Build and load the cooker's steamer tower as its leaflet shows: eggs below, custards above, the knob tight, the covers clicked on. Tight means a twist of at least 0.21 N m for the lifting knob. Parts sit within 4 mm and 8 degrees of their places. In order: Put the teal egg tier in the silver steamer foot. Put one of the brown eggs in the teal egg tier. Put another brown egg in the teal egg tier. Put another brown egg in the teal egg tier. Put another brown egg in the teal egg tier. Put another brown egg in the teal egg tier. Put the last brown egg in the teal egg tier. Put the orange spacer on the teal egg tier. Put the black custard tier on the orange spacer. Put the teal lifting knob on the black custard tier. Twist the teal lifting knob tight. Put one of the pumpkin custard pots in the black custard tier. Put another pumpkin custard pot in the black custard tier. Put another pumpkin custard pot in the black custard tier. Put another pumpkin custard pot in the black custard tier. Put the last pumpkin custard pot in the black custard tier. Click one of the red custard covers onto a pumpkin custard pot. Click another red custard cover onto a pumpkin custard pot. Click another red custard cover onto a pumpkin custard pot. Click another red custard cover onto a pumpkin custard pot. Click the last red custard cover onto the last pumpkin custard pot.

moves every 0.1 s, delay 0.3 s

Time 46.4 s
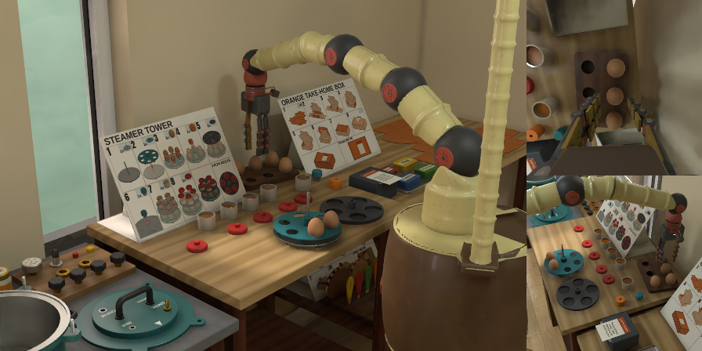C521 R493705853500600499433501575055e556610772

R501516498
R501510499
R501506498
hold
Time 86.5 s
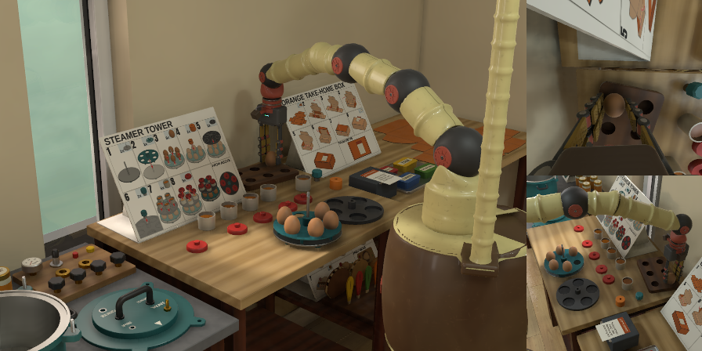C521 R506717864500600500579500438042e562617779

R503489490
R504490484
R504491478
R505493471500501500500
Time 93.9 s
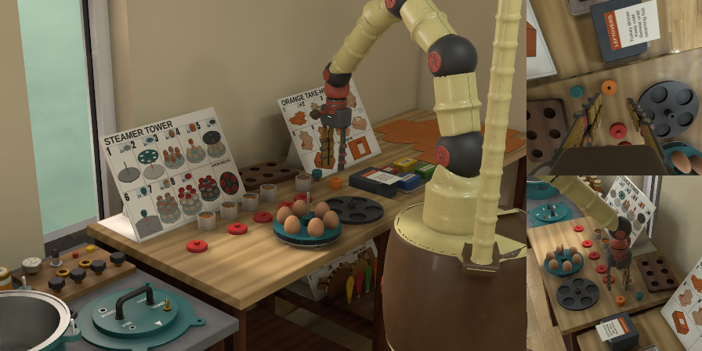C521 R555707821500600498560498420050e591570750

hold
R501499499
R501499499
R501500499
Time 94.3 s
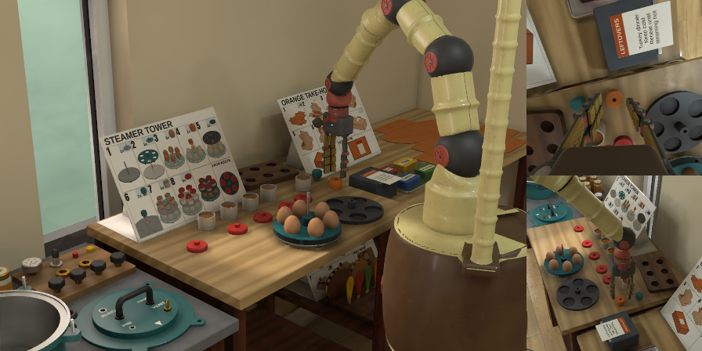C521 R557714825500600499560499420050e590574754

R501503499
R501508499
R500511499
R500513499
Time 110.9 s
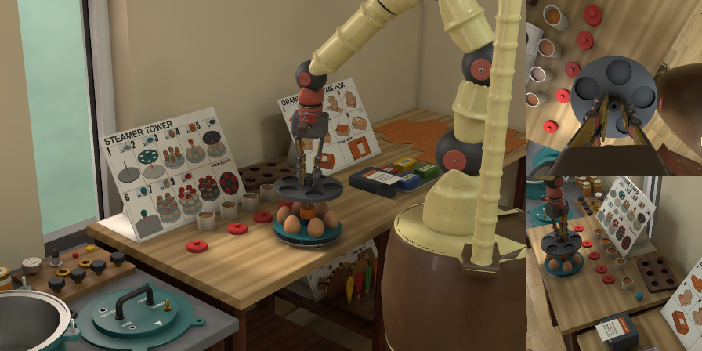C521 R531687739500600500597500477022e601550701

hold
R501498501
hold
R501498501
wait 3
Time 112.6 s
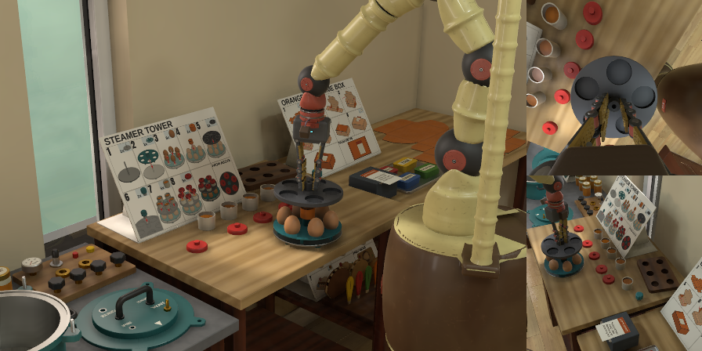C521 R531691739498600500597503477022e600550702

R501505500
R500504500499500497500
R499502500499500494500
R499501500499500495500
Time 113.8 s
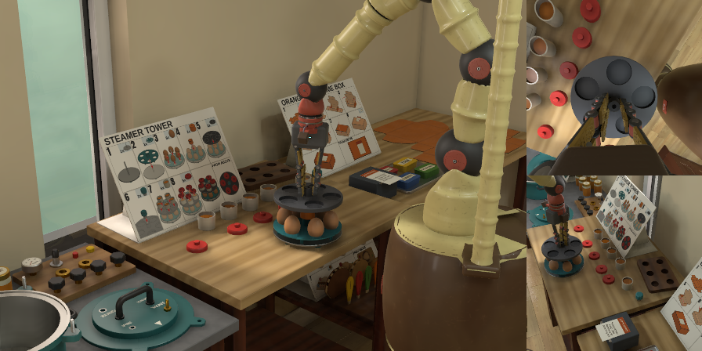C521 R531694739500600500597500477022e597551703

R501505500
R501503500500500500510
R501501500
hold
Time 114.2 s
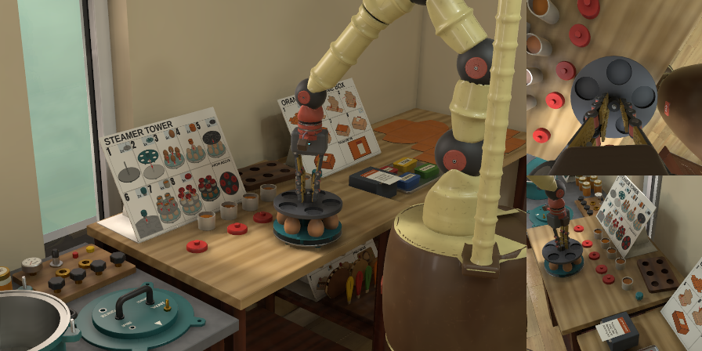C521 R531699739500600500597499477022e594553705

hold
hold
hold
hold
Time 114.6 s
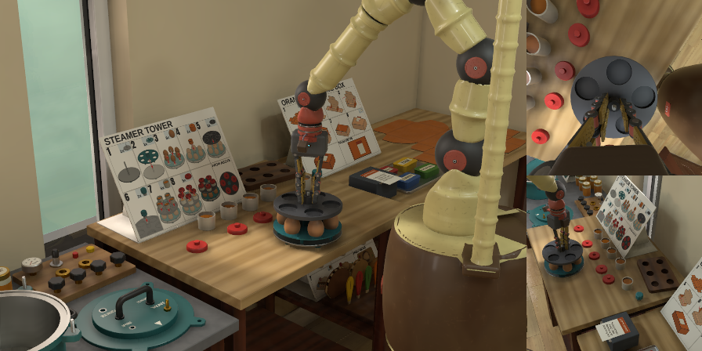C521 R531700739501600500597499477025e593553706

hold
R502493504
R503487510500499500510
R504486523500495500500
R506489536500490500500
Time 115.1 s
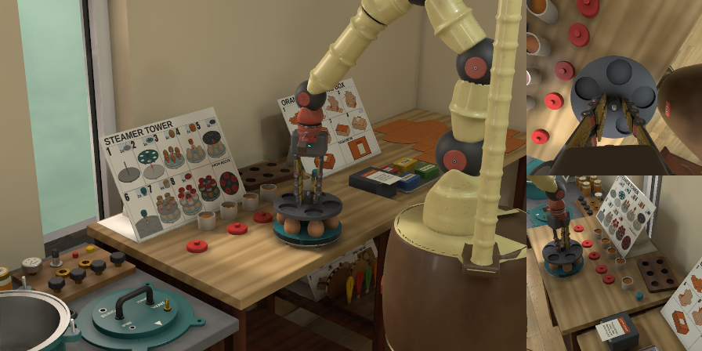C521 R531700739501600500597499477032e593553706

R507494545500485500500
R507497548500482500500
R507498549501481500500
R508499548501481500500
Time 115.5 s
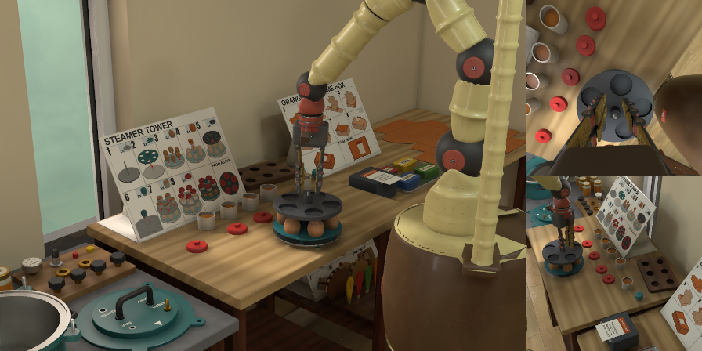C521 R532695748500600500599500485032e594553708

R509500547501480500500
R508501548501480500500
R507502548502481499500
R507503548502481499500
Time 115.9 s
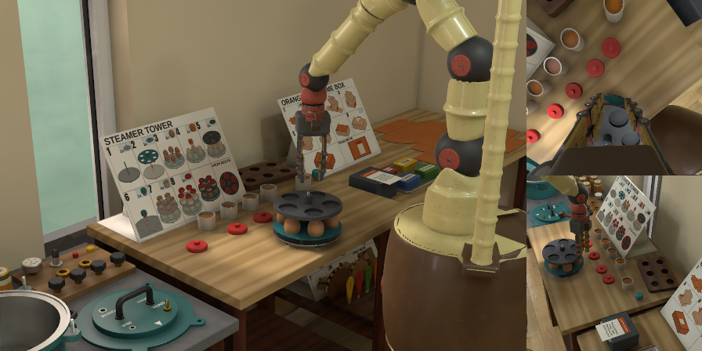C521 R534695769500600498599500512042e591555717

R507503547501481500500
R508504547501481500500
R508505547501481500500
R507505546501481500500
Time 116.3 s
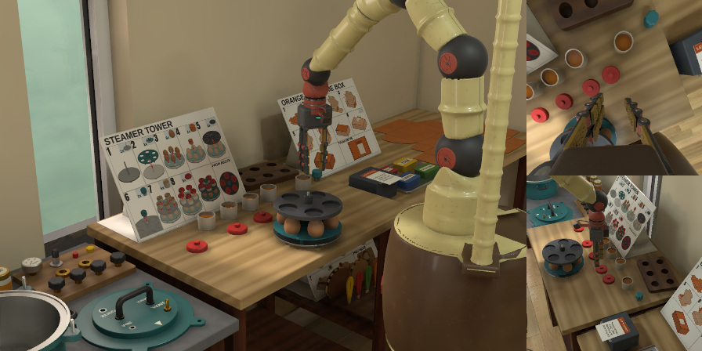C521 R537697793500600499590500544042e587561733

R507506546501481500500
R507507546502481500500
R507510545502481500500
R506511543501481500500
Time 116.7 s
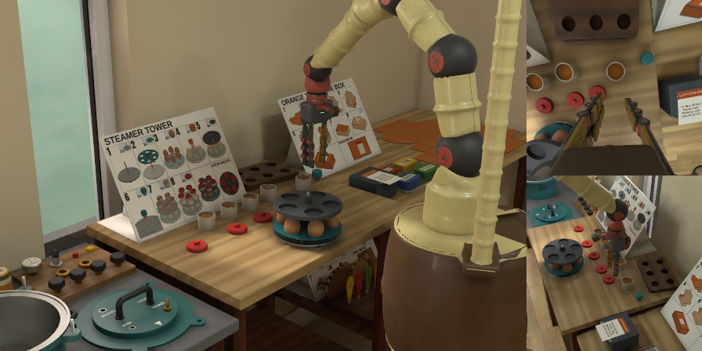C521 R539699812500600498576501565042e586566743

R506515537501483500500
R505518530501486501500
R503517517501490501500
R502513506502493500500
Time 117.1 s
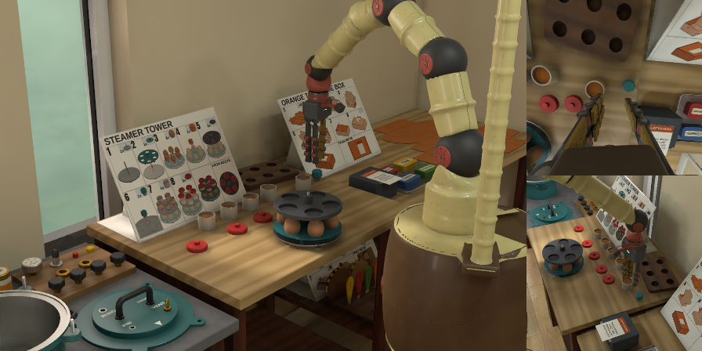C521 R542705834500600498552501585042e583578759

R501506499
hold
hold
hold
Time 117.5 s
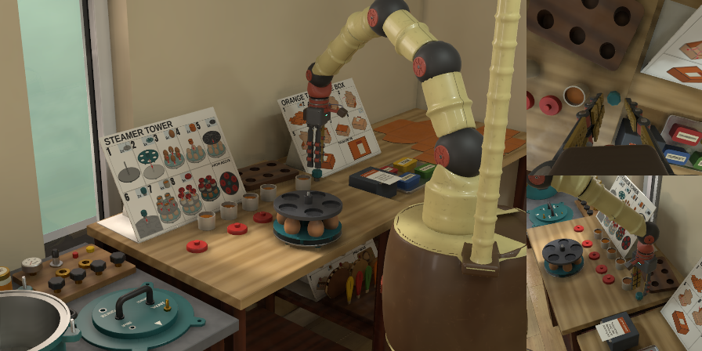C521 R543712841500600499539501592042e582583764

hold
hold
hold
R500497497
hold
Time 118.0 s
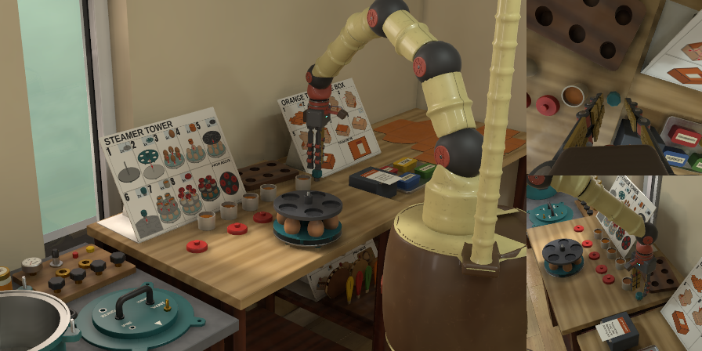C521 R543712841500600499540500592042e582583764

hold
hold
R501503500
R501508499
R501512499
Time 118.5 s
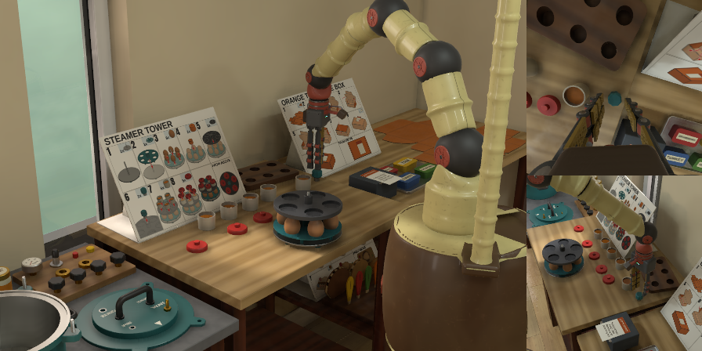C521 R542712840500600500540500592042e582583763

R501513499
R501511499
R501507499
R501502499
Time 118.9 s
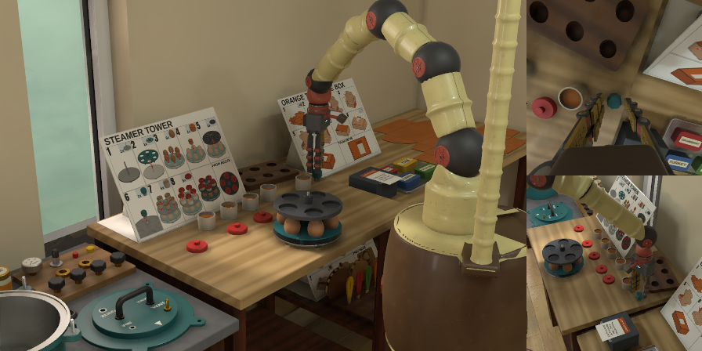C521 R542716841500600499540500592042e582585765

R501500498
hold
R501498499500500500483
hold
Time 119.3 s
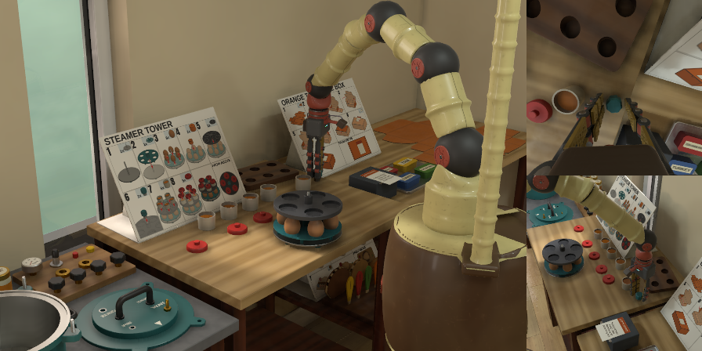C521 R543720841500600499540500592042e581587766

hold
hold
R500498498
hold
hold
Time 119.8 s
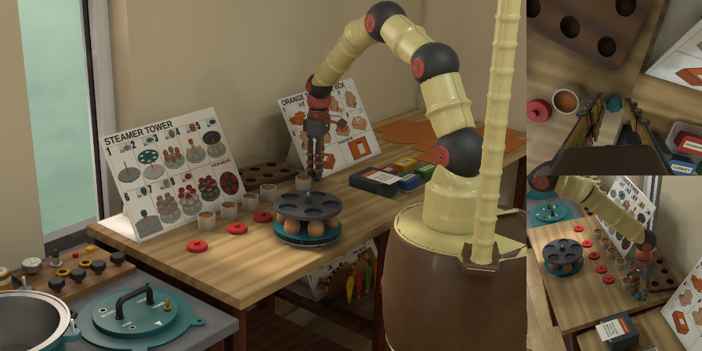C521 R543720841500600499540501592040e581587766

R501498499
R501498499500500500494
hold
hold
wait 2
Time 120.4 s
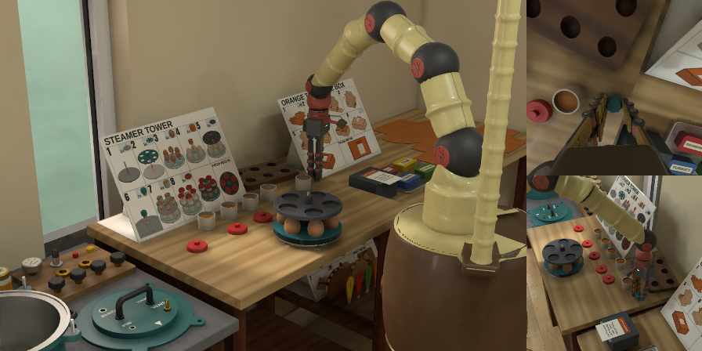C521 R543720841500600499540501592030e581587766

hold
R501491499
R501483498
R500473491500498500500
R498469482500496500500
R496469471500491500500
R495473462499485500500
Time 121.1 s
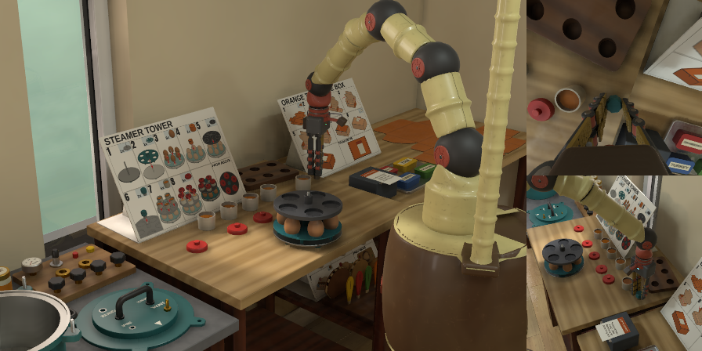C521 R543717841500600499540500592030e582585765

R495477457499482500500
R495480456499481500500
R495482455499481500500
R494483454499481500500
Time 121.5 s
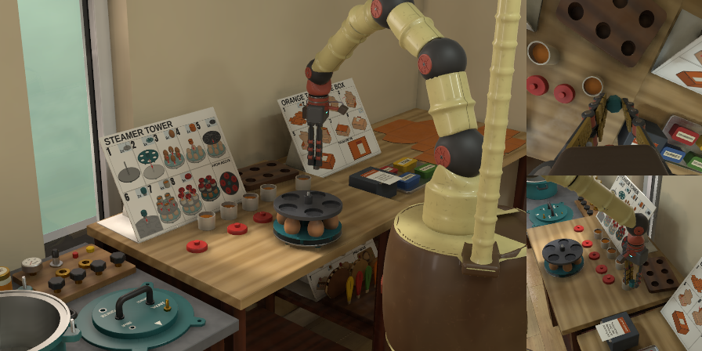C521 R541705829500600500527500596030e584575754

R494484454499482500500
R494484454499482500500
R494485453499481500500
R495486453499481500500
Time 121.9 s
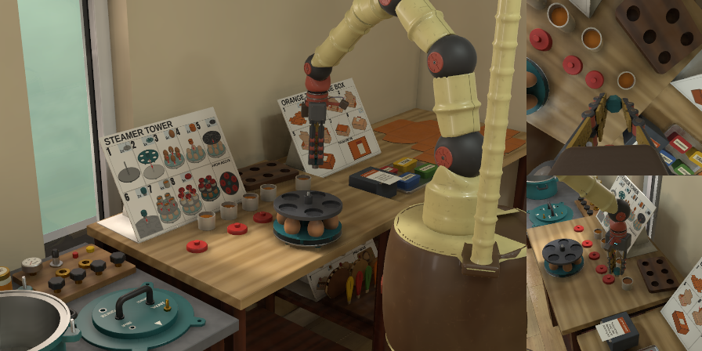C521 R539697808500600500495500600030e587563737

R495487453499481500500
R494487453499482500500
R494488453499482500500
R494488453499481500500
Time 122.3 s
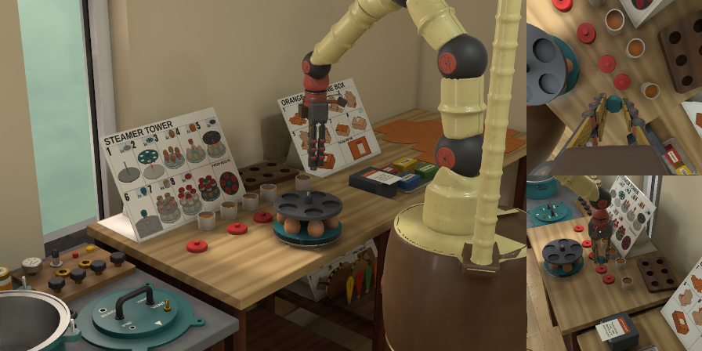C521 R537692790500600500471500596030e590558727

R493489453499481500500
R493489453499481500500
R494491452499482500500
R494493453499482500500
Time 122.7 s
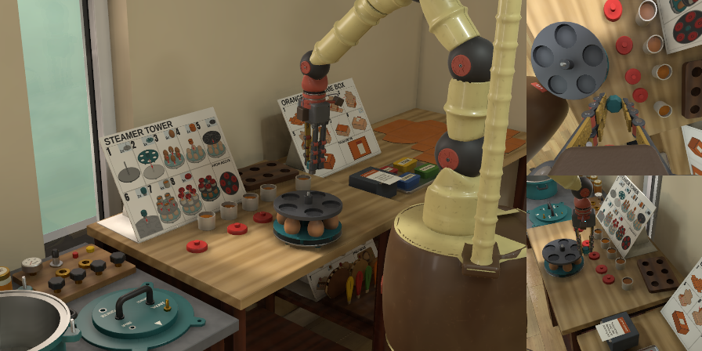C521 R534687770500600500446500584030e595553714

R495496458499485500500
R496500465498489500500
R497505477498493501500
R499508489
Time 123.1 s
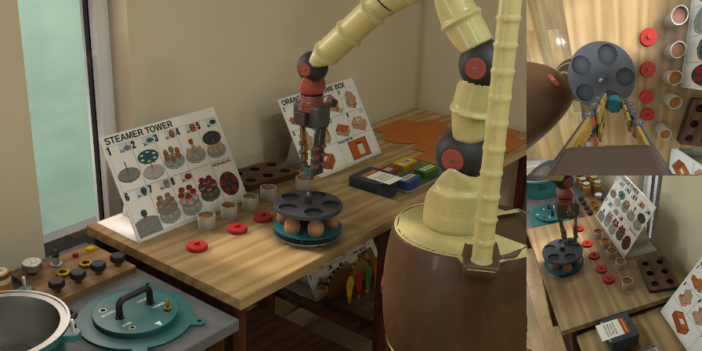C521 R532684750501600501425500567030e600550704

R500505497
R501501499
R501499500
hold
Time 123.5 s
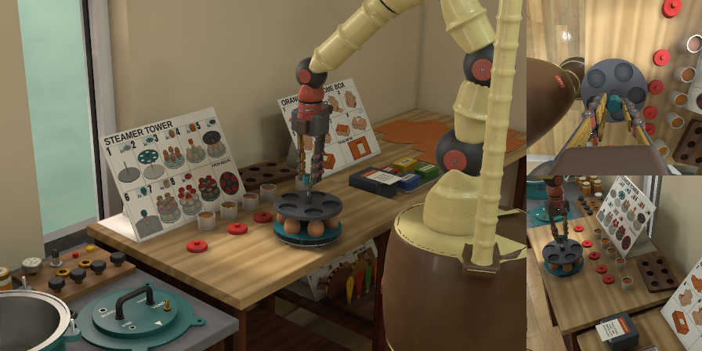C521 R531686739500600500418500558030e601550701

hold
hold
R501499501
hold
R501499501
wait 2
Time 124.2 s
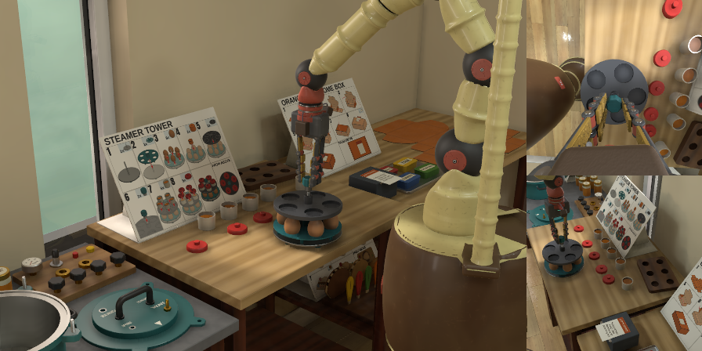C521 R530687739500600499418501558030e601550701

hold
R501499500
R501501499
R501503499
R501504500
R501503500
R501498500
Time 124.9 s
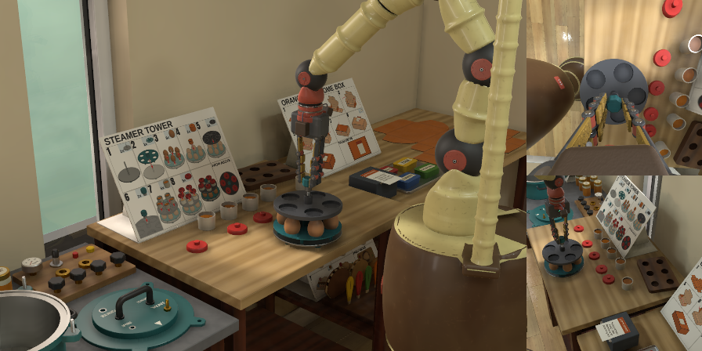C521 R530687739500600499418501558030e600550701

hold
hold
hold
hold
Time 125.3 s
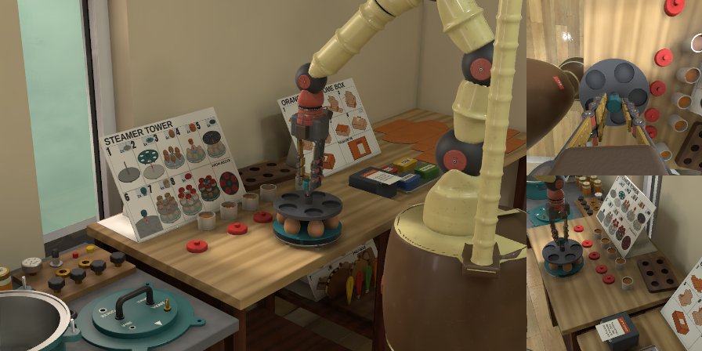C521 R530688739500600499418501558030e600550702

hold
R503499500501500500500
hold
R502499500
R501499501
hold
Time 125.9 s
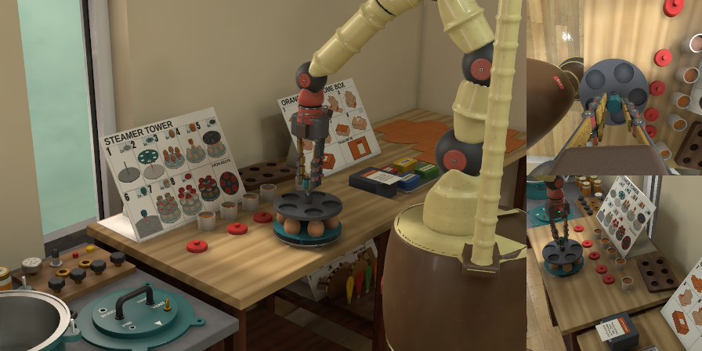C521 R531688739500600500418500558030e600550702

R500499501
R500499499
R500499498
R501499498
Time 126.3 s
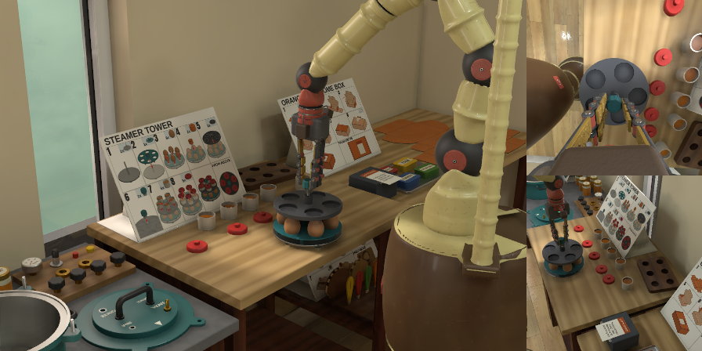C521 R531688739500600500418500558030e600550702

R502499499
hold
R502499501
hold
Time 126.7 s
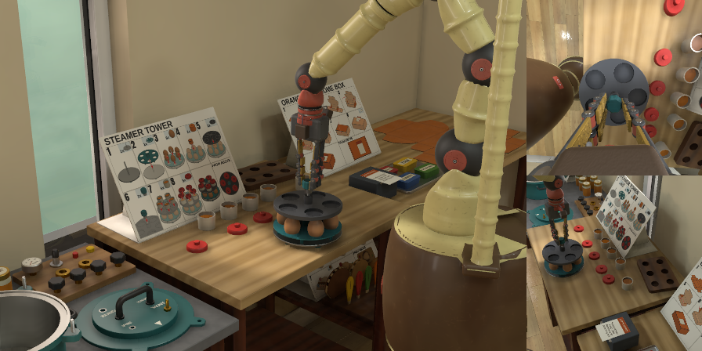C521 R530688739500600500418500558030e600550701

hold
R501498500
hold
hold
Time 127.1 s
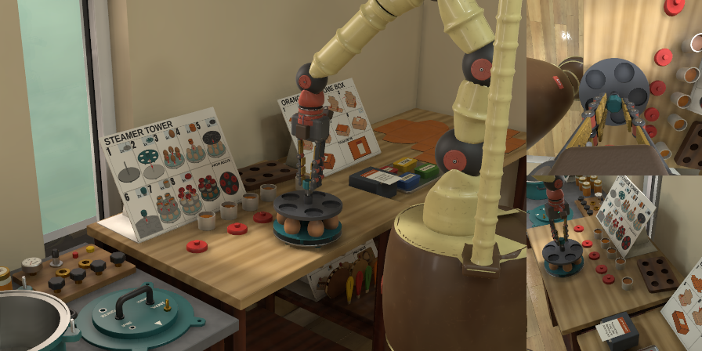C521 R531689739500600500418500558030e600550702

R501501500
R501503500
R501504500
R501498500
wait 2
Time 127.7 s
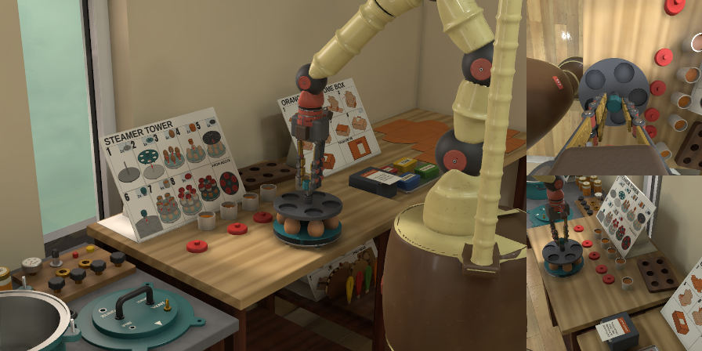C521 R531689739500600500418500558030e599550702

hold
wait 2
R501499500500522500500
R501499500500545499500
R501499500499552500500
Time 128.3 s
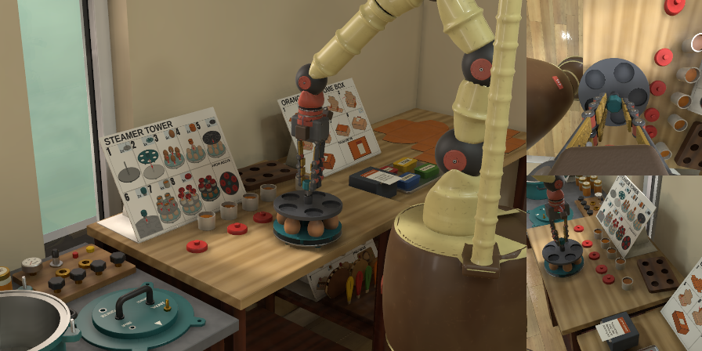C521 R531689739500600500418500558030e600550702

R501499499499552500500
R501499499499553500500
R501499499499553500500
R501499499500553500500
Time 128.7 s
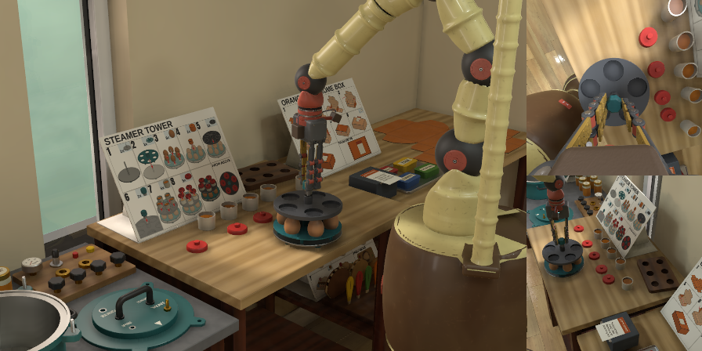C521 R531689739501600500458500591030e599550702

R501499499500553500500
R501499499499552500500
R501499499499552501500
R501499499500553501500
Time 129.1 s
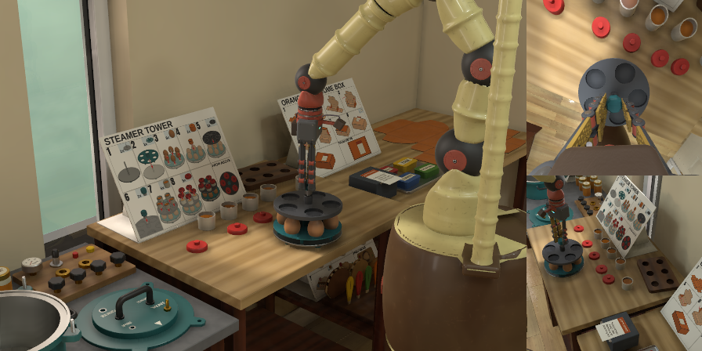C521 R531689739501600500535500594030e599550702

R501499499500553500500
R501499499500553500500
R501499499500553501500
R501499499500553501500
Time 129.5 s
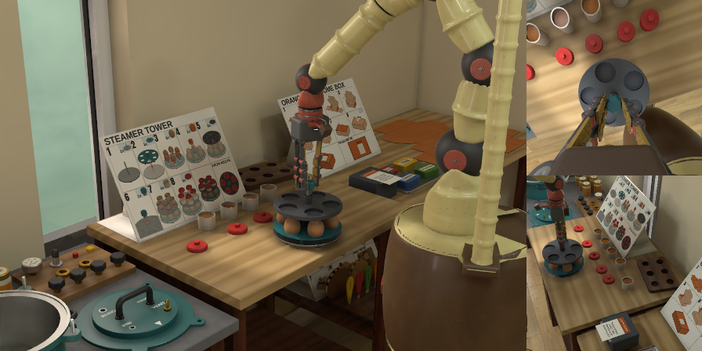C521 R531689739500600500591500541030e599550702

R501499500500552500500
R501499500500552500500
R501499500500553501500
R501499500500553500500
